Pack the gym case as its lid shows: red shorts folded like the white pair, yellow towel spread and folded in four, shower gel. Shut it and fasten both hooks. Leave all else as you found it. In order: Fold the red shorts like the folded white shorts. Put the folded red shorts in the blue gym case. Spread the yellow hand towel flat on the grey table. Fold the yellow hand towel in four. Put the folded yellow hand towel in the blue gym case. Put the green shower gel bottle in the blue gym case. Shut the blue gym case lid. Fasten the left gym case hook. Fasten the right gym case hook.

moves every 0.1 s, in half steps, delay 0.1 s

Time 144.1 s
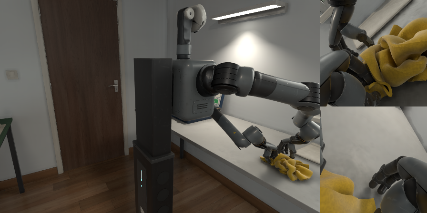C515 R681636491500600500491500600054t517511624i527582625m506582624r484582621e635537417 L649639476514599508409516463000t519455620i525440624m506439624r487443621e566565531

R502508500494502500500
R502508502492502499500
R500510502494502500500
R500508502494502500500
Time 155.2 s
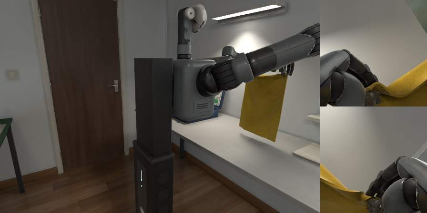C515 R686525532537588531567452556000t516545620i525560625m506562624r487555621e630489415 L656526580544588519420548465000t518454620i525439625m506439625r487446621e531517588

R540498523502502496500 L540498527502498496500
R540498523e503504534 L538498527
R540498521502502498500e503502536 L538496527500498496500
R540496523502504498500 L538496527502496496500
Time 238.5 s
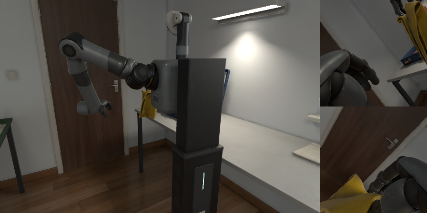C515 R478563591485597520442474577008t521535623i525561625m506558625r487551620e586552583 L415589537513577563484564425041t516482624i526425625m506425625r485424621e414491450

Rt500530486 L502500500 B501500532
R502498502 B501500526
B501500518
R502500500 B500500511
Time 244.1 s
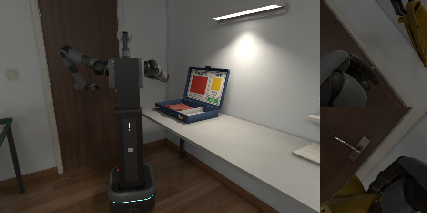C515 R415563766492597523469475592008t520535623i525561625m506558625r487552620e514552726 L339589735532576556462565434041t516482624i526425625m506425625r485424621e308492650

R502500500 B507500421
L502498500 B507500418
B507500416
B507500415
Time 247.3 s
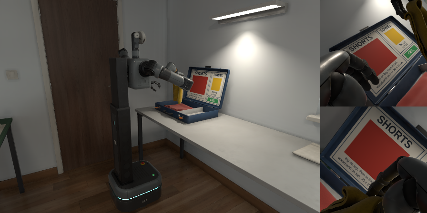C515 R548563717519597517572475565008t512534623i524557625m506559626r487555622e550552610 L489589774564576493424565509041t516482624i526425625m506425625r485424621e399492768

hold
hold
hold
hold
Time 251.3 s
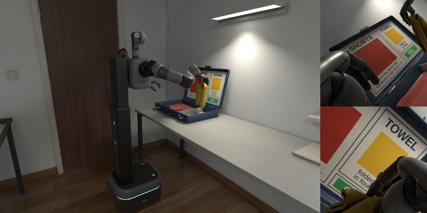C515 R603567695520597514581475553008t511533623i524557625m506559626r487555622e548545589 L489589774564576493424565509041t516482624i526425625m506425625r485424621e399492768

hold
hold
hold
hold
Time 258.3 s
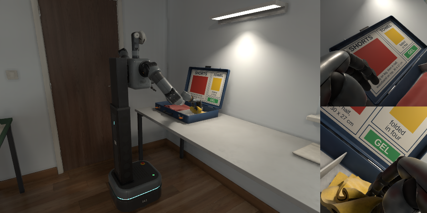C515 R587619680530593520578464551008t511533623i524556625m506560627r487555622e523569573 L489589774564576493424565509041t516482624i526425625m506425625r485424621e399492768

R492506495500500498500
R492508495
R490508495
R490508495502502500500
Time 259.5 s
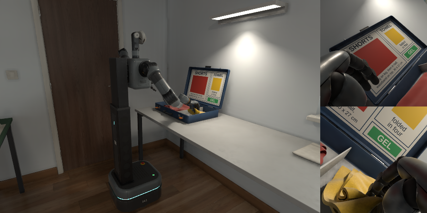C515 R582623677531593521578462550008t511534623i524556625m506560627r487555622e518571571 L489589774564576493424565509041t516482624i526425625m506425625r485424621e398492768

R490506495e492504495
R490506495
R492506495
R492504495
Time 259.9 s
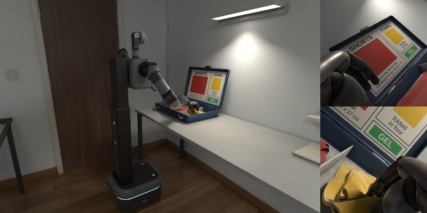C515 R580625676531593521578463550008t511534623i524556625m506560627r487555622e517571570 L489589774564576493424565509041t516482624i526425625m506425625r485424621e399492768

R490506495
R490506495
R490506495
R492506495
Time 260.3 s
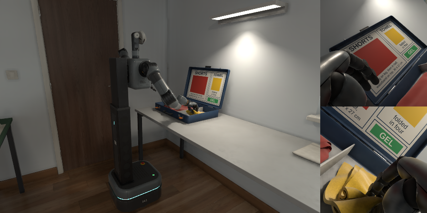C515 R578626675531593521578462550008t511533623i524556625m506560627r487555622e515571569 L489589774564576493424565509041t516482624i526425625m506425625r485424621e399492768

R492506495
R494504496
hold
hold
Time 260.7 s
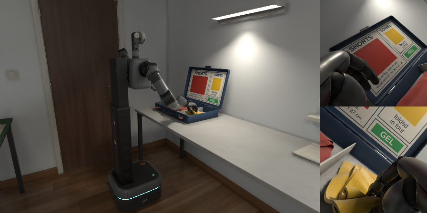C515 R577627674531593521578462550008t511533623i524556625m506560627r487555622e514572568 L489589774564576493424565509041t516482624i526425625m506425625r485424621e399492768

hold
R500502500496500506500t509529489i499485494m500487494r500496498
R498506498493500511500t507516496i499493497m500493496r500500499
R496508498491500513500t506501500i500504500m500501498r499507499
R496508498491500515500t506503500i500502500m500498498r500504500
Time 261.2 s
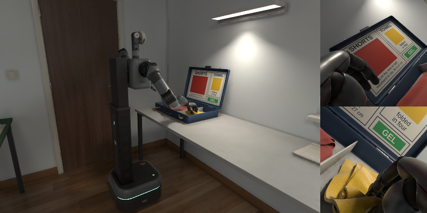C515 R576628674527594518579467551009t511533623i524557625m506560627r487555621e516570569 L489589774564576493424565509041t516482624i526425625m506425625r485424621e399492768

R496504496491500513500t506498500i501507500m500503498r499509500
R496502498491500511500t505502499i500502499m500499498r500504500
R496502498491500511500t504497499i501507499m500506498r499508500
R496500498493500511500t503494499i501509499m500508499r499507500
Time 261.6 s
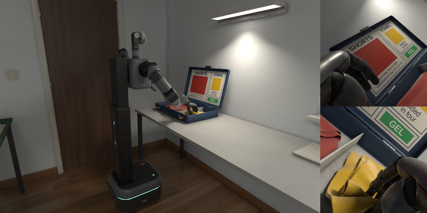C515 R575629673517598511582480554017t517529624i525564625m506563624r486563621e522567570 L489589774564576493424565509041t516482624i526425625m506425625r485424621e399492768

R496500498495500510500t502493499i501509499m500509499
R498498498498500506500i500504500r500502500
R498498498498500504500t498500500i500503501m500502501
R498498500498500504500t498509499i500497500m500498500r500497500
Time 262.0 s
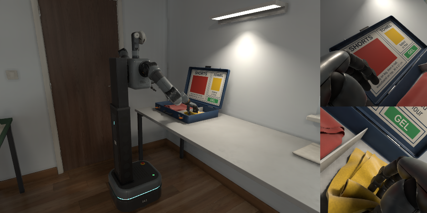C515 R574629672511599508583487554033t520523623i526572624m506572623r485569621e523565570 L489589774564576493424565509041t516482624i526425625m506425625r485424621e399492768

R496496500498500502500t499520496i499491499m500494500
R494494498t502529491i499484496m500491498
R492494495t502525491
R493494493500500502500t502515494r500497500
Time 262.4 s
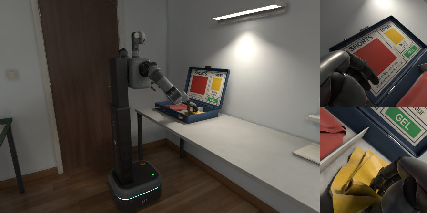C515 R573629672510599506583488554014t517537621i525567624m506568624r486567621e524565570 L489589774564576493424565509041t516482624i526425625m506425625r485424621e399492768

R493492493t502507499i500494499m500497500
R492492495t502503500i500495500r500497500
R492494495498500500500t501501501i500496500m500498500r500499500
R492494495t501494501i500498500m500499500r500501500
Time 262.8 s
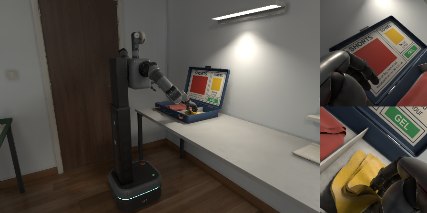C515 R572627671509599506583489554013t517538621i525567624m506566624r486565621e523563568 L489589774564576493424565509041t516482624i526425625m506425625r485424621e399492768

R492494495500500502500t500490502i500501500m500501500r500503500e504488494
R494492496t500490501m500502500r500503500
R494490498t500492501
R494490498t500494500
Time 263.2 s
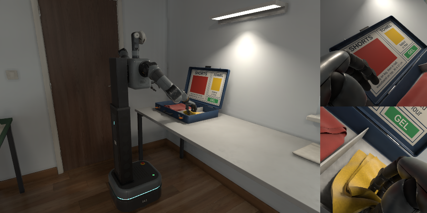C515 R570626670508599506583490555023t517528623i525568625m506567624r486567621e524562567 L489589774564576493424565509041t516482624i526425625m506425625r485424621e399492768

R496488498t500498500
R496490498t500501500
R496490498
R496490498
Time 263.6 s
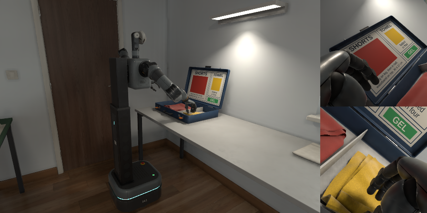C515 R569623669508600506583490554027t517524623i525568625m506568624r486568621e524560566 L489589774564576493424565509041t516482624i526425625m506425625r485424621e399492768

R496490498
R496490498
R494490498
R494490498
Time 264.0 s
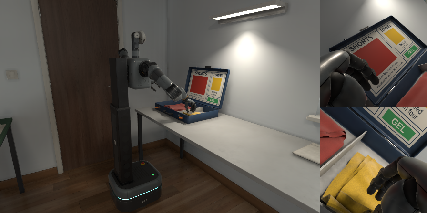C515 R568621669508600506583490554026t517525623i525568625m506568624r486568621e524559565 L489589774564576493424565509041t516482624i526425625m506425625r485424621e399492768

R496490496
R498488498t500498500i500502500m500502500r500503500
R498488500
R500490502
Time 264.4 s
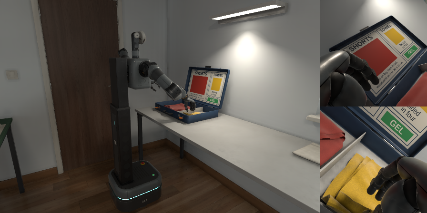C515 R567619668508599506583490554028t517525624i526569625m506569624r485569621e524558564 L489589774564576493424565509041t516482624i526425625m506425625r485424621e399492768

R500490502
R500488502
R500488502
R500488502
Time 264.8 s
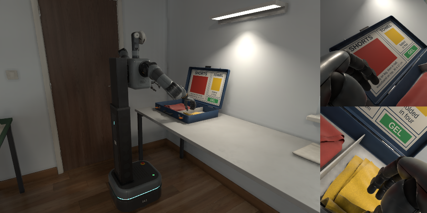C515 R567617669508600506583490554030t517524624i526570625m506570624r485571621e524557564 L489589774564576493424565509041t516482624i526425625m506425625r485424621e399492768

R502488500
R502488500
R500488502t500498500i500502500m500502500r500501500
R500488502t500497500r500502500
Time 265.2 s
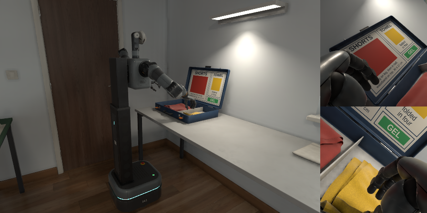C515 R568614669508600506583490554030t517523624i526570625m506570624r485571621e525556564 L489589774564576493424565509041t516482624i526425625m506425625r485424621e399492768

R500488502i500502500m500502500
R500490502
R502490502
R502490502
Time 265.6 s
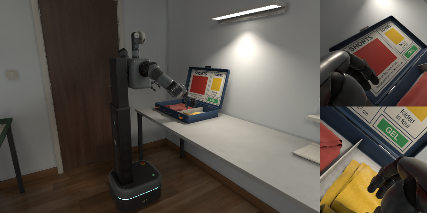C515 R567611669508600506583490554035t517521623i526572625m506572624r485573621e526555564 L489589774564576493424565509041t516482624i526425625m506425625r485424621e399492768

R500488502
R500488502
R500488502
R500488502
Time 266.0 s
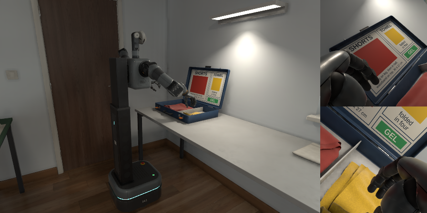C515 R568609670508600506583490554035t517521624i526572625m506572624r485573621e526554564 L489589774564576493424565509041t516482624i526425625m506425625r485424621e399492768

R500488502t500498500i500503500m500503500r500503500
R502488500
R502490500
R500490502
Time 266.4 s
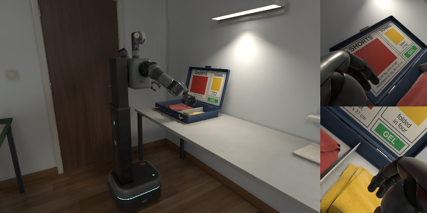C515 R568606670508600506583490554039t517519623i526575625m506575624r485575621e527553564 L489589774564576493424565509041t516482624i526425625m506425625r485424621e399492768

R500488502e508490503
R500488502
R500490502
R502488502
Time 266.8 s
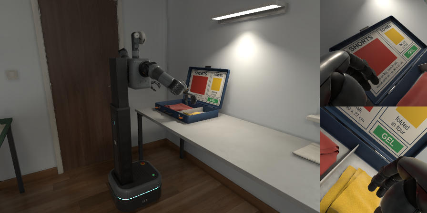C515 R568604671508600506583490554040t517519623i526575625m506575624r485576621e528552564 L489589774564576493424565509041t516482624i526425625m506425625r485424621e399492768

R502488502
R500490502
R500494500
R500496500
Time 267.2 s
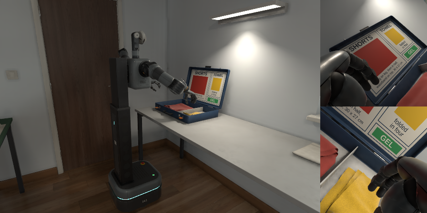C515 R568602671508600506583490554040t517519623i526575625m506575624r485576621e529551564 L489589774564576493424565509041t516482624i526425625m506425625r485424621e399492768

hold
hold
R512516521494504498500t500498500i500501500m500501500r500501500
R525534542488510495500t500497500i500502500m500502500r500502500
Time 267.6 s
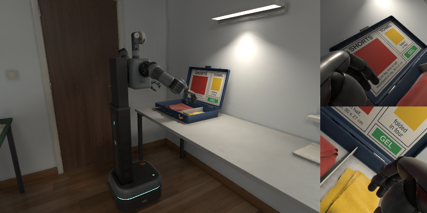C515 R568602671508600505584490554040t517519623i526575625m506575624r485576621e530553567 L489589774564576493424565509041t516482624i526425625m506425625r485424621e399492768

R530540553488512495500
R530538553488510497500t500498500i500502500m500502500r500502500
R528536550488510497500t500498500i500502500m500502500r500502500
R528536548488510497500t500498500i500502500m500502500r500502500
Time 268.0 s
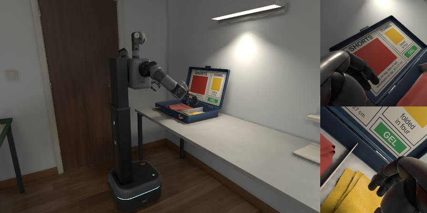C515 R575610682511599495587493548045t516516623i526577625m506578624r485578621e535564584 L489589775564576493424565509041t516482624i526425625m506425625r485424621e399492768

R528536548488510495500t500497500i500502500m500502500r500502500
R528538548490510495500e514518575
R523546540490508497500e509514565
R518550528490506497500e502514552
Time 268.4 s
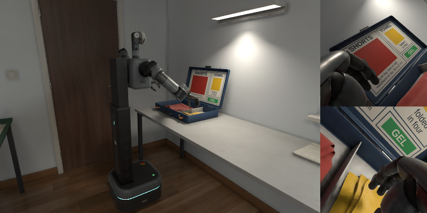C515 R581618693513598486591494542050t516514623i526579625m506580624r484580621e538569600 L489589774564576493424565509041t516482624i526425625m506425625r485424621e398492768

R514552523492504497500e498516546
R512550521494504498500e497514542
R507530513496502498500
R502510504
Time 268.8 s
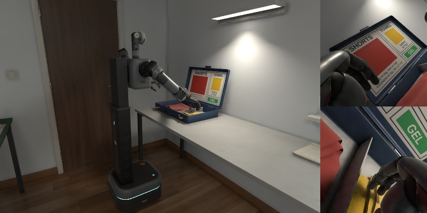C515 R584628697513597479592496539050t516513623i527579625m506580624r484580621e538571608 L489589774564576493424565509041t516482624i526425625m506425625r485424621e399492768

hold
hold
hold
R496500498
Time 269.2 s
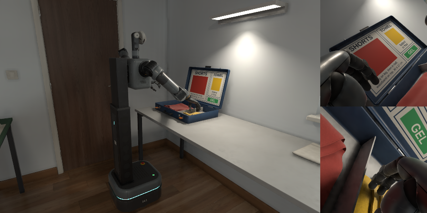C515 R584630698514597479592495539050t516513623i527579625m506580624r484580621e538572609 L489589774564576493424565509041t516482624i526425625m506425625r485424621e399492768

R492500495
R491500493
R491500493
R491500493
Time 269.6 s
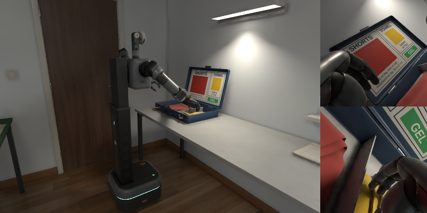C515 R583630697514597479592495539050t516513623i527579625m506580624r484580621e537572608 L489589774564576493424565509041t516482624i526425625m506425625r485424621e399492768

R490500495
R490500495498500498500
R489500493
R489500493
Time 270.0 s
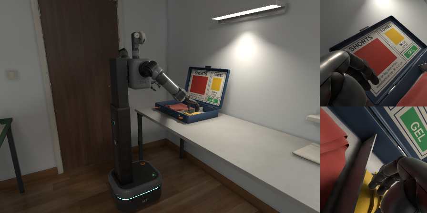C515 R581630695515596478592494539050t516513623i527579625m506580624r484580621e536573606 L489589774564576493424565509041t516482624i526425625m506425625r485424621e399492768

R491500493
R490500495
R490500495
R490500495
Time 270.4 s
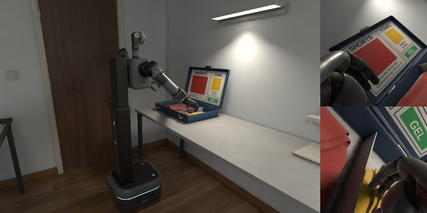C515 R578630694515596478592495539050t516513623i527579625m506580624r484580621e536573604 L489589774564576493424565509041t516482624i526425625m506425625r485424621e399492768

R491500493498502500500
R491500493
R490500495
R491500493
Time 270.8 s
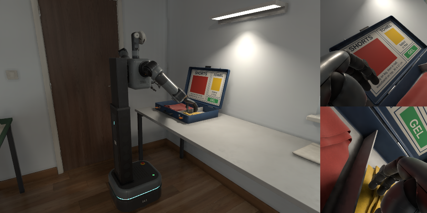C515 R576630693515596477592495538050t516513623i527579625m506580624r484580621e535574604 L489589774564576493424565509041t516482624i526425625m506425625r485424621e399492768

R491502493
R491502493
R492504495
R496508498
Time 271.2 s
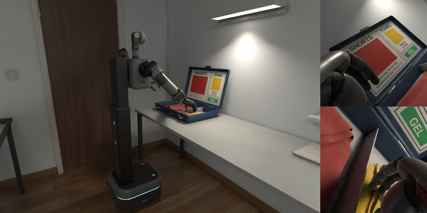C515 R574630692515596477592495538050t516513623i527579625m506580624r484580621e534574602 L489589774564576493424565509041t516482624i526425625m506425625r485424621e399492768

R498510500
R498510500
R498510498
R500512498
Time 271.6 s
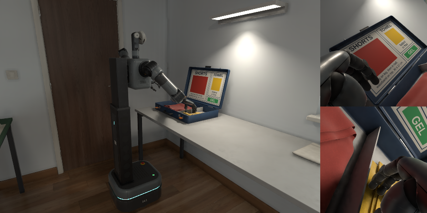C515 R574632691515596477592495538050t516513623i527579625m506580624r484580621e534575602 L489589774564576493424565509041t516482624i526425625m506425625r485424621e399492768

R500512500
R498510500
R498510500
R500512500498500500500
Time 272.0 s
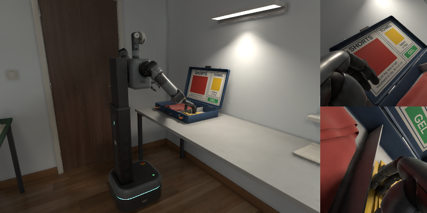C515 R574634691515596477592495538050t516513623i527579625m506580624r484580621e533575603 L489589774564576493424565509041t516482624i526425625m506425625r485424621e399492768

R500498500500500500500t501500500
Ri500501500
R500502498
Rm500500501
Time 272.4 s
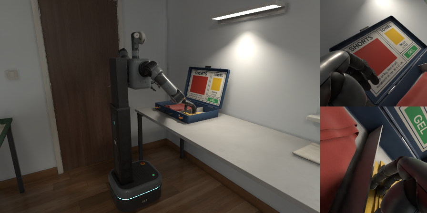C515 R574634691516596477592494538050t517513623i527580625m506580624r484580621e533575603 L488589774564576493424565509041t516482624i526425625m506425625r485424621e399492768

hold
hold
hold
R502504498498500502500
hold
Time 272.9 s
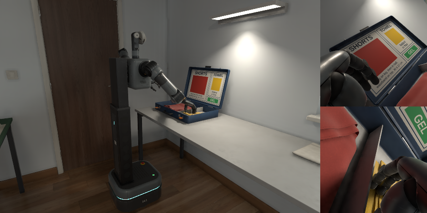C515 R574634691516596477592494538051t517513623i527580625m506580625r484580621e533575603 L488589774564576493424565509041t516482624i526425625m506425625r485424621e399492768

R506502502498500502500
R510504505
R511504507
R513502507m500501499
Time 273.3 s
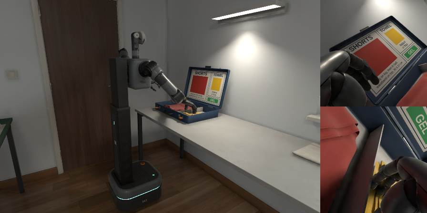C515 R575634692515596476592495539050t517513623i527580625m506579625r484580621e534575604 L488589774564576493424565509041t516482624i526425625m506425625r485424621e399492768

R513502507
R513502507
R513502507t500501501m500502501
R513502507
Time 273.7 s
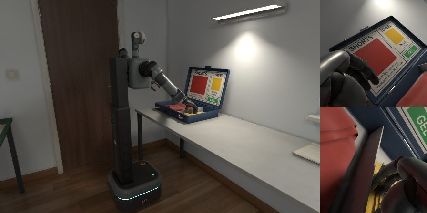C515 R577634693515596476592496539050t517513623i527580625m506579624r484580621e534575606 L488589774564576493424565509041t516482624i526425625m506425625r485424621e399492768

R513502507
R511504507t500501500m500502501
R511504507
R513502507t500501499
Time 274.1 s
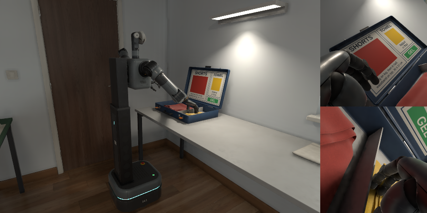C515 R580634695515596476592496538050t517513624i527580625m506579624r484580621e535575608 L488589774564576493424565509041t516482624i526425625m506425625r485424621e399492768

R513502507
R513504507m500503501
R513504507
R511502507
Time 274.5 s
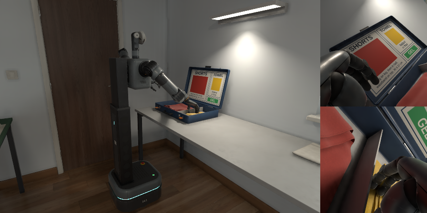C515 R582634696515596476592496538049t517514623i527580625m506579624r484580621e535574609 L488589774564576493424565509041t516482624i526425625m506425625r485424621e399492768

hold
hold
hold
R502490500502498500500t501500500
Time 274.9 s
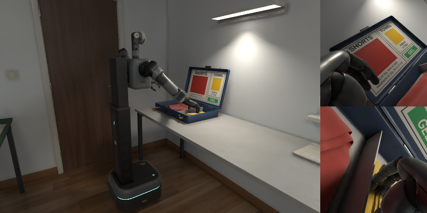C515 R583634697515596476592495538050t517514623i527580625m506580625r484580621e536574610 L488589774564576493424565509041t516482624i526425625m506425625r485424621e399492768

R504478498504498500500
R504472496506500502500t500499500
R503468492506500502500
R500448474510494503500m500499499
